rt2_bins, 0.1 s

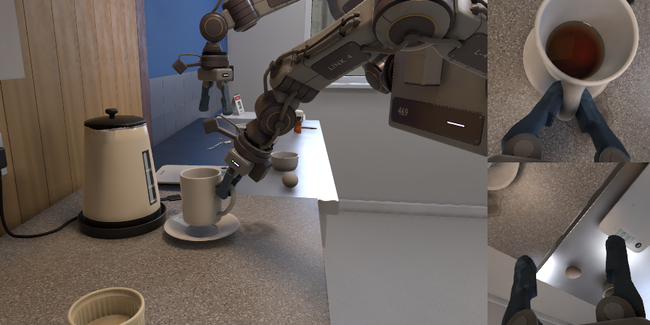R 457 -257 223, 0 0 -100, 52 -85 0, 72. L 471 -27 101, 42 -33 -84, -62 -78 -1, 3. Base. Camera 585 680 348, -20 -94 -26, -98 20 0

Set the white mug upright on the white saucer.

0 128 128 128 128 128 128 0 128 128 128 128 128 128 255 128 128 128
